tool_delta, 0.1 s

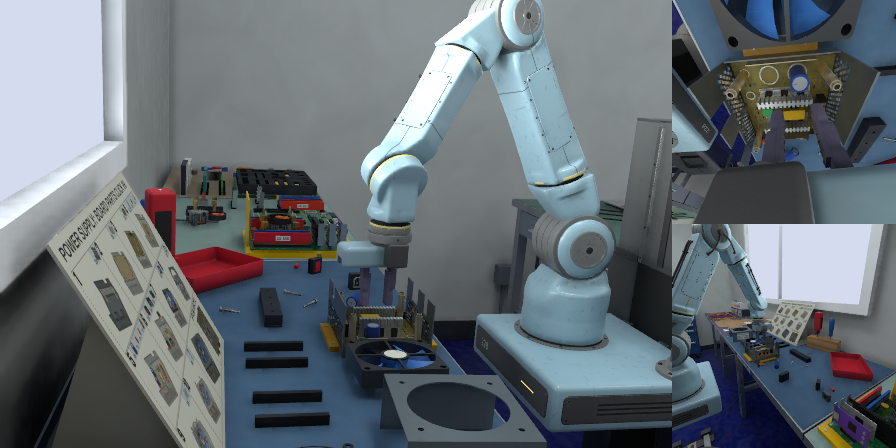R 94 329 993, -1 100 0, -95 -1 -30, 27. Base. Camera 411, 1 21 98, 100 -6 0

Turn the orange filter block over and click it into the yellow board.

R476487495500500506497 B500500500
